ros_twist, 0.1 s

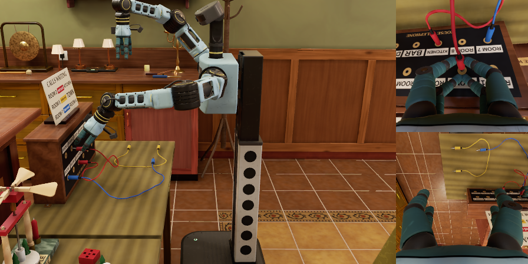R 472 -54 478, 0 0 -100, 0 100 0, 112, tips 19 -66 131, 19 66 131, -19 66 131, -19 -66 131. L 590 353 187, 61 -7 -79, 11 99 0, 10, tips 19 10 131, 19 -17 131, -19 -6 130, -19 6 130. Base. Camera 165 1859 749, -2 -95 -32, -100 2 1

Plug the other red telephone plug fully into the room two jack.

right_twist: {linear: {x: -0.005, y: 0.000, z: 0.002}, angular: {x: 0.00, y: 0.00, z: 0.00}}
right_gripper: {position: 0.112}
right_thumb: {thumb_x: 0.000, thumb_y: 0.000, thumb_z: 0.000}
right_index: {index_x: 0.000, index_y: 0.000, index_z: 0.000}
right_middle: {middle_x: 0.000, middle_y: 0.000, middle_z: 0.000}
right_ring: {ring_x: 0.000, ring_y: 0.000, ring_z: 0.000}
left_twist: {linear: {x: 0.007, y: -0.002, z: 0.001}, angular: {x: 0.00, y: 0.00, z: 0.00}}
left_gripper: {position: 0.000}
left_thumb: {thumb_x: 0.000, thumb_y: 0.000, thumb_z: 0.000}
left_index: {index_x: 0.000, index_y: 0.000, index_z: 0.000}
left_middle: {middle_x: 0.000, middle_y: 0.013, middle_z: 0.001}
left_ring: {ring_x: 0.000, ring_y: 0.000, ring_z: 0.000}
cmd_vel: {linear: {x: 0.000, y: 0.000}, angular: {z: 0.00}}
